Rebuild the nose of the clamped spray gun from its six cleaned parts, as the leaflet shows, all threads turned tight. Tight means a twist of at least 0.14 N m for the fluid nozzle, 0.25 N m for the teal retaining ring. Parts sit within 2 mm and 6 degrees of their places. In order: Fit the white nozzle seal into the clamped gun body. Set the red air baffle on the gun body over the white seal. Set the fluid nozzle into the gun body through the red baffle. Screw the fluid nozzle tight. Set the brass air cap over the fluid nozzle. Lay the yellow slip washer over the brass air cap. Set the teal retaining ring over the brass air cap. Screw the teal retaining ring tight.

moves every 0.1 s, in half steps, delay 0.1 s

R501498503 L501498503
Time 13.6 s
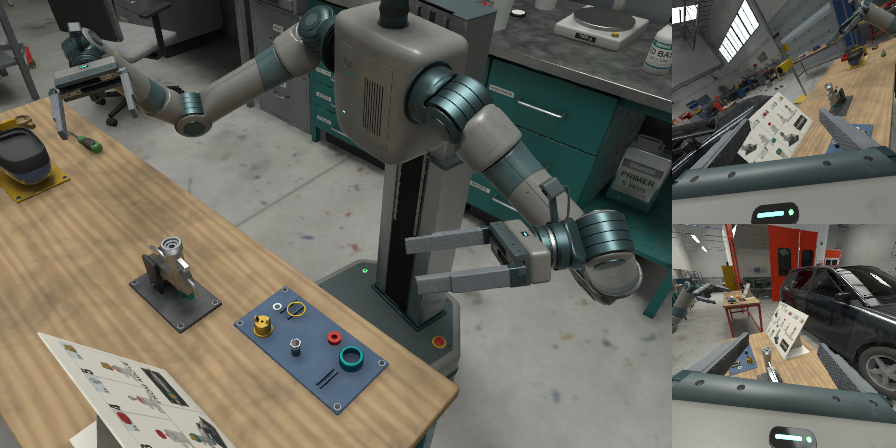C541 R385637479537519409408515465128e403686578 L528638385401515497503537593128e635689430

R501494503 L501494503
R501482503e501484498 L501482503e499484497
R501466503e501468498 L501464503e501466498
R500448504e499450497 L501446503e499448497
R500432504e496438498 L500432504e501436494
R500430504e496436498 L500430504e501434494
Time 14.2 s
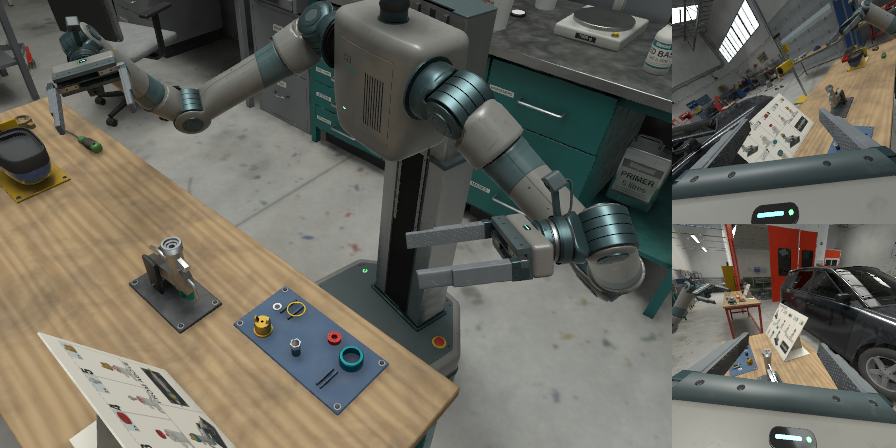C541 R385633479537520409408515465128e402682578 L528634385401515497503537593128e635685430

R501434503e498438499 L500434504e500438496
R501438503e499440497 L501438503e499440497
R501440503e501442498 L501440503e499440497
R501440503e501442498 L501440503e498442499
R501440503e500442500 L501440503e500440500
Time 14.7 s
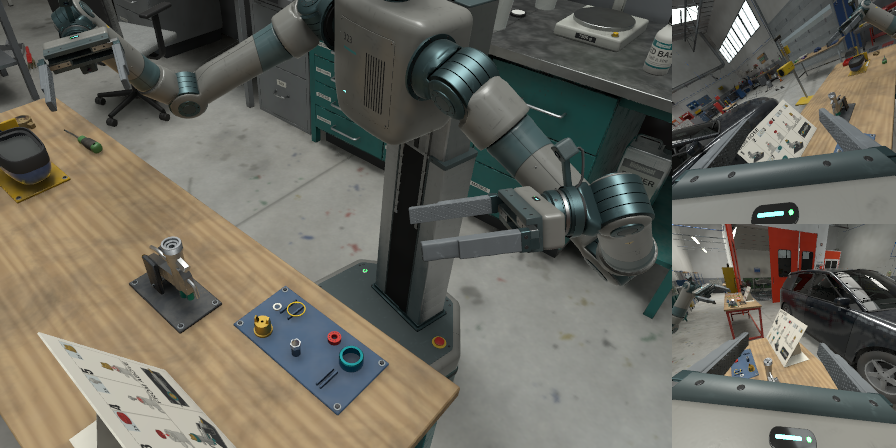C541 R385620479537520409408515465128e402670578 L528621385401516497503537593128e635673429

R501444503e502444501 L501442503e500442500
R500452504e504450502 L500452504e499448506
R500468504e504466500 L500468504e499464506
hold
hold
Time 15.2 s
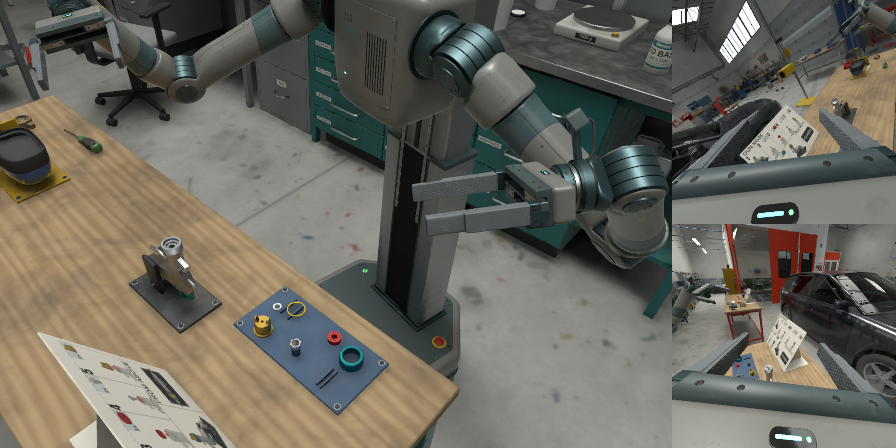C541 R385610479537520409408515465128e402660578 L528611385401516497503537593128e635662430

hold
hold
hold
hold
B494502500
L501496503 B482507500
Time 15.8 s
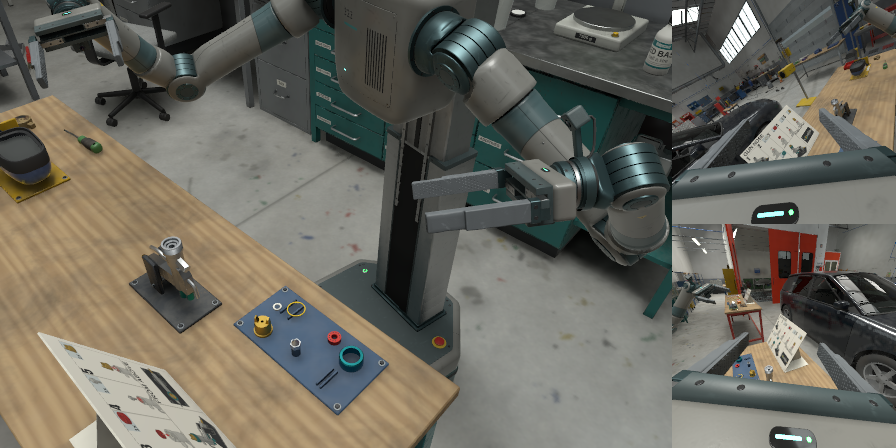C541 R385609479537520409408515465128e403659578 L528611385401515497503537593128e635662430

B467514500
B456518500
B452519500
B457517500
B470513500
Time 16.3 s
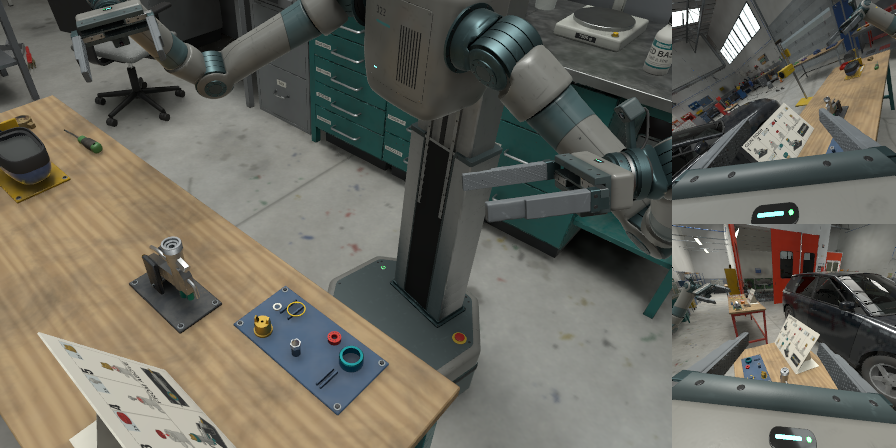C541 R407608485537520409407515465128e420659583 L550610390401515497502537593128e652662435

B486506500
hold
hold
hold
hold
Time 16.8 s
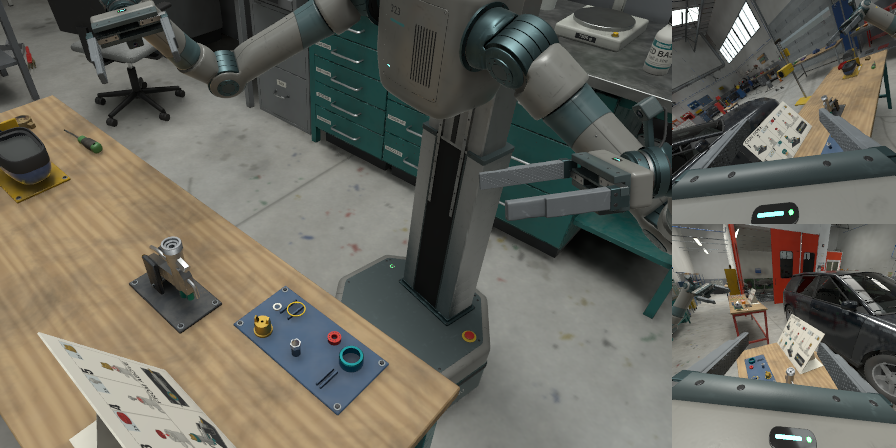C541 R409610485537519409408516465128e429659584 L553611391401516497503537593128e661661436

hold
hold
hold
hold
hold
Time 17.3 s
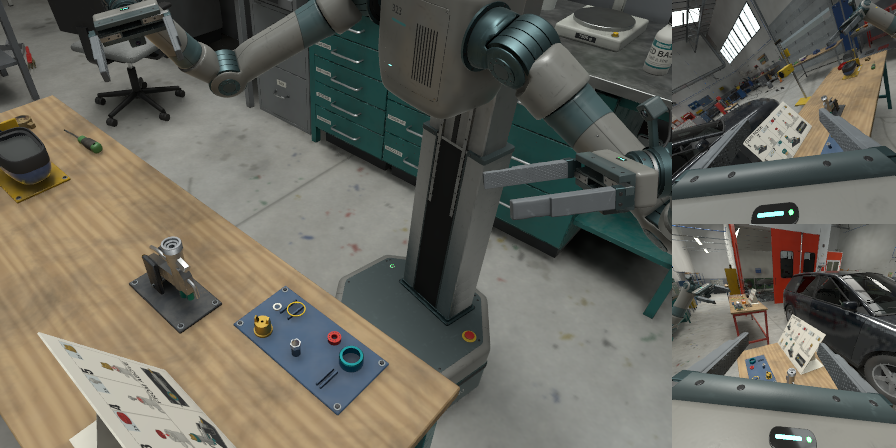C541 R411609485537520409408515465128e429659584 L555610391401515497503537593128e661661436

hold
hold
hold
hold
L492508508501500498500
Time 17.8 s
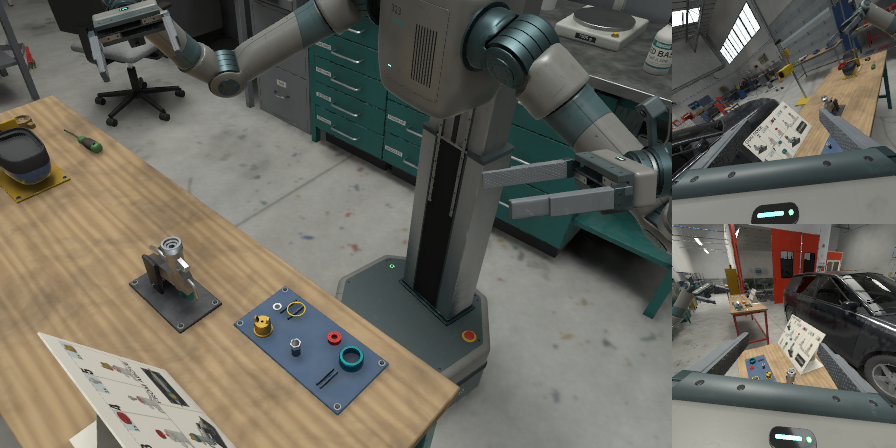C541 R411609485537520409408515465128e429659584 L555610391401515497503537593128e661661436

L482520512501500494500
L464542521502500490500
L447564531503502484500
L428586540505502478500
L416598548507502475500
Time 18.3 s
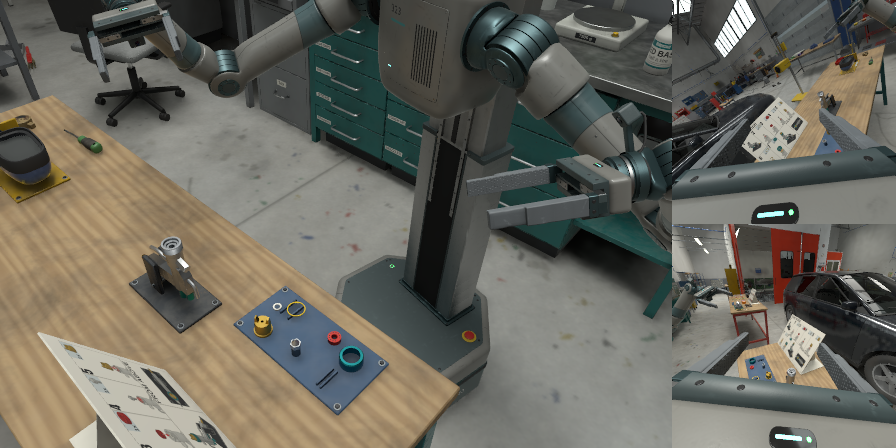C541 R411609485537520409408515465128e429659584 L549618394402521497505535593128e661661437

L409606552508502473500
L409610554506502472460
L407612553506502472460
L407612553506502472460
L404610554508502471460
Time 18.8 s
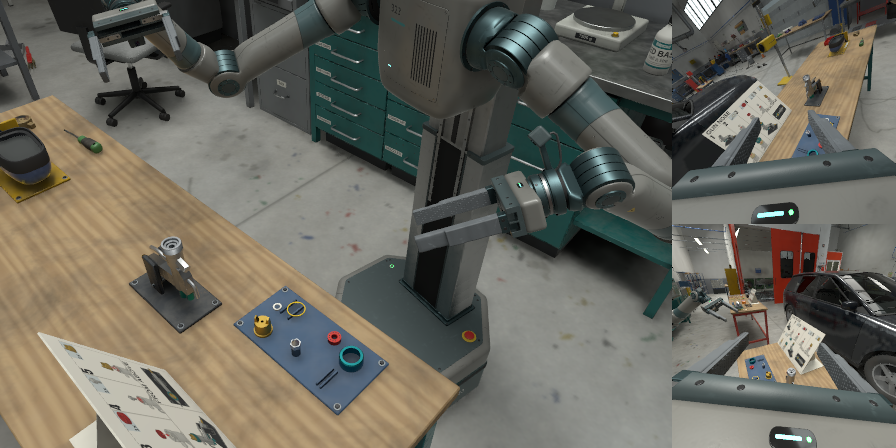C541 R411609485537520409408515465128e429659584 L530639403408539500512529595088e662655432

L409606554508502473460
L423590547506502476482
L440572537504502480500
L452556529503502484500
L460548526502500486500e446456444
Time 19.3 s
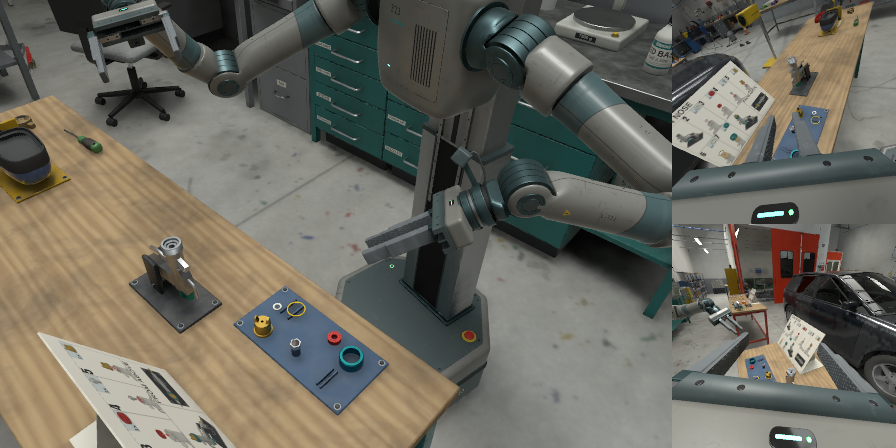C541 R411609485537520409408515465128e429659584 L514658411415553504518522596031e655641416

L461548524502500486500e437506459
L458550525502500486500e429564478
L456552526504500486500e413606494
L452552529504502486500e404620504
L442564533505502483500e383632512
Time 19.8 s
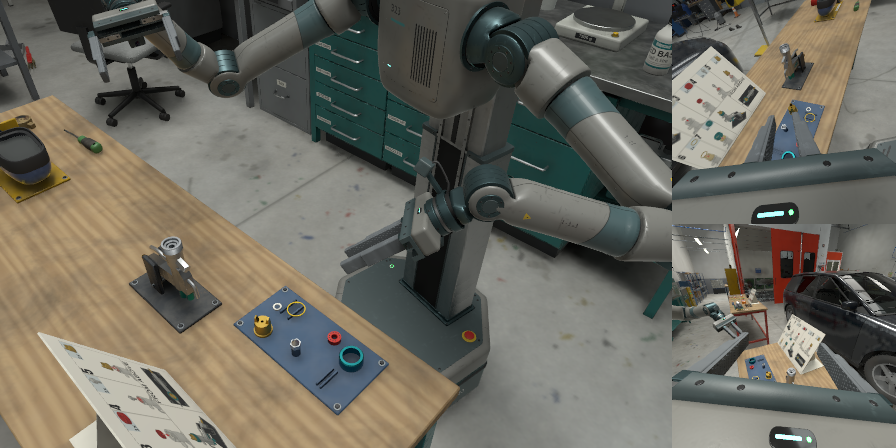C541 R411609485537520409408515465128e429659584 L505668416421561505520518596031e643644409

L430580541505502478500e358640520
L416596548505502474500e339636528
L409604554506502472500e334622534
L409608554506502472500e336614550
L411610553505502474500e338616575
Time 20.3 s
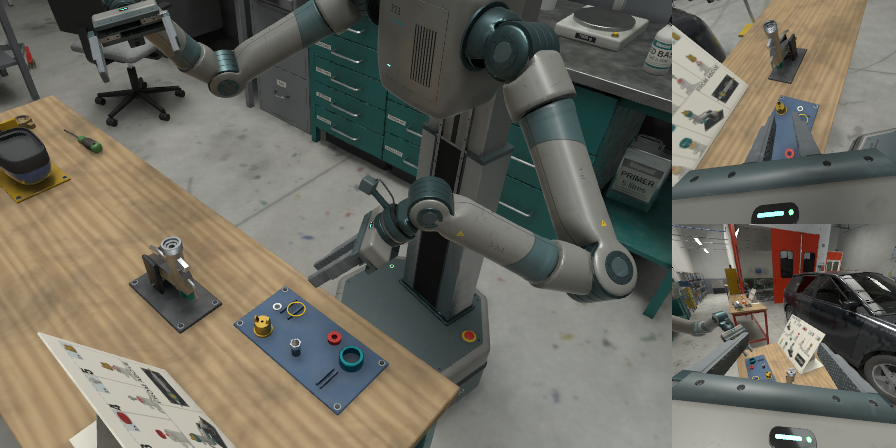C541 R411609485537520409408515465128e429659584 L490686423431572509523511597031e617670413

L417610551505502474500e342618601
L419610550504502476500e347612620
L430602546506502476500e369584609
L442590538504502480500e401554581
L460570526e435530552
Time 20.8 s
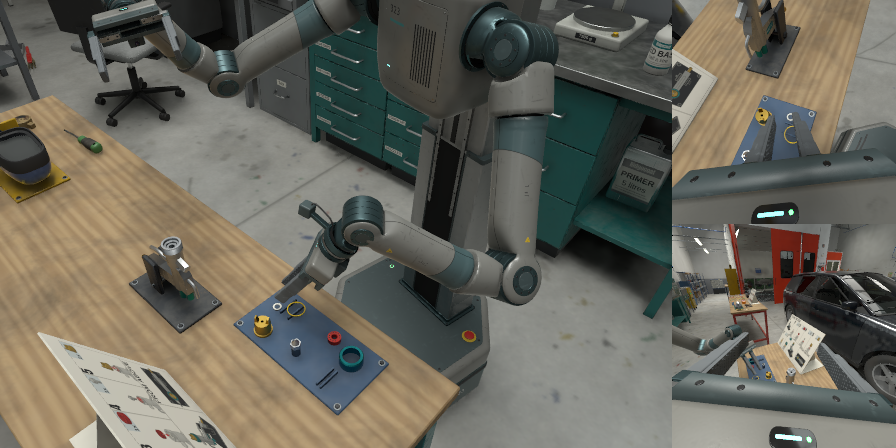C541 R411609486537520409408515465128e429659584 L474708433445582513526502596031e587692431

L478550515501500492500e463520539
L492532508e482514527
Le490508518
hold
hold
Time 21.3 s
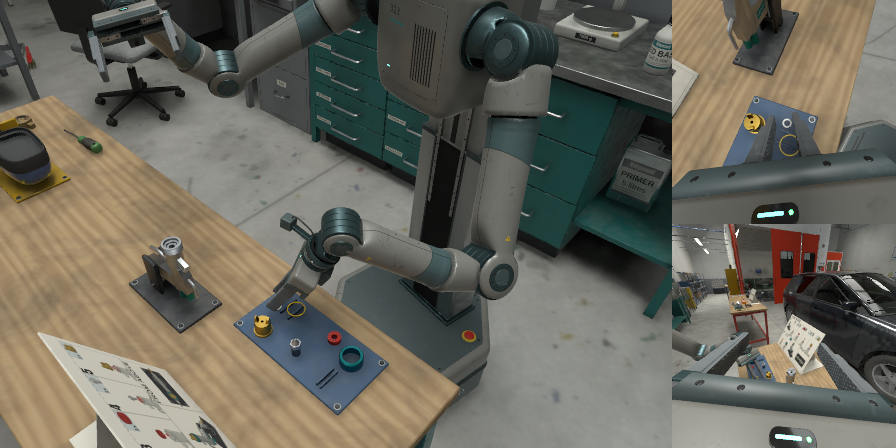C541 R411609486537519409408515465128e429659584 L470716435449585514527500596031e579696439

hold
hold
hold
hold
L504496502
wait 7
L498504504
L495510507
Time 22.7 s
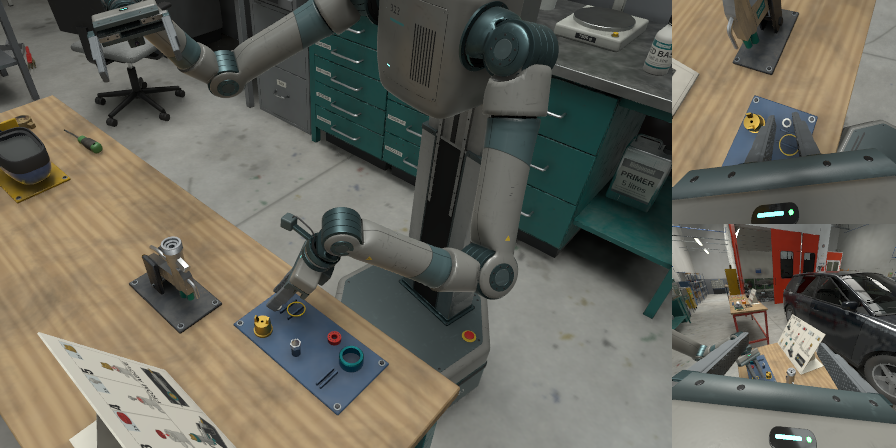C541 R411609486537519409408515465128e429659584 L470716435449585514526500596031e580696439

L493520510
L493526510
L494526508
L498520505e495512522
Le494510519
